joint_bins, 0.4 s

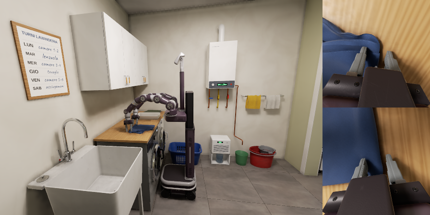R joints -4 67 11 57 44 56 -114, 569 -24 905, -7 57 -82, 100 0 -9, 44. L joints -4 63 13 57 -14 55 107, 563 196 899, -11 20 -97, 99 8 -9, 44. Torso joints 776. Base. Camera -83 1735 1484, 16 -97 -19, -99 -15 -3

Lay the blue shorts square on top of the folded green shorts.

128 124 131 132 132 122 125 60 128 128 128 128 128 128 128 119 128 128 128 128
